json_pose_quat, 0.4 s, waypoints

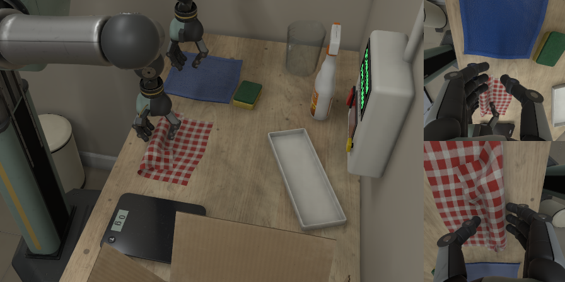R 378 -98 40, 3 -1 -100, -98 18 -3, 46, tips 0 -35 145, 23 29 147, 0 29 147, -23 29 147. L 444 94 141, 0 0 -100, 98 -18 0, 21, tips 0 20 145, 23 -18 147, 0 -18 146, -23 -18 146. Base. Camera 584 -1013 966, -5 69 -72, 100 7 0
{"right": {"position": [0.378, -0.098, 0.040], "rotation": [0.009, -0.640, 0.768, -0.012], "gripper": 0.046, "thumb": [0.000, -0.035, 0.145], "index": [0.023, 0.029, 0.147], "middle": [0.000, 0.029, 0.147], "ring": [-0.023, 0.029, 0.147]}, "left": {"position": [0.444, 0.094, 0.141], "rotation": [0.001, 0.767, 0.642, 0.001], "gripper": 0.021, "thumb": [0.000, 0.020, 0.145], "index": [0.023, -0.018, 0.147], "middle": [0.000, -0.018, 0.146], "ring": [-0.023, -0.018, 0.146]}, "base": [0.000, 0.000, 0.000]}

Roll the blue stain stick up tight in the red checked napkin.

{"right": {"position": [0.384, -0.099, 0.061], "rotation": [0.106, -0.631, 0.758, -0.126], "gripper": 0.043, "thumb": [0.000, -0.032, 0.145], "index": [0.023, 0.030, 0.147]}, "left": {"middle": [0.000, -0.019, 0.146]}}
